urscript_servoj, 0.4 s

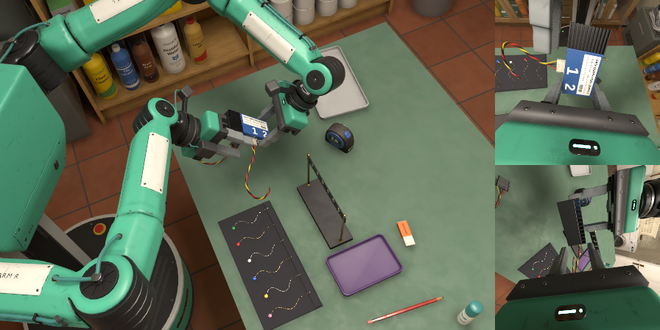R joints 101 1 -98 106 -131 79 4, 548 178 203, 70 25 -67, 63 23 74, 40. L joints 105 37 -118 74 140 -101 52, 581 251 166, -63 -23 -74, -35 94 0, 54. Torso joints 578. Camera 773 -388 1099, -19 50 -85, 97 20 -10
servoj([1.7561, 0.0095, -1.7120, 1.8434, -2.2817, 1.3730, 0.0619]) # right
rq_move(163) # right
servoj([1.8289, 0.6395, -2.0617, 1.2980, 2.4385, -1.7707, 0.9071]) # left
rq_move(129) # left
set_torso([0.578])

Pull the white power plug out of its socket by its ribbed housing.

servoj([1.7337, -0.0365, -1.7255, 1.7711, -2.2972, 1.3509, 0.0501]) # right
servoj([1.8285, 0.6388, -2.0612, 1.2962, 2.4405, -1.7731, 0.9068]) # left
rq_move(152) # left
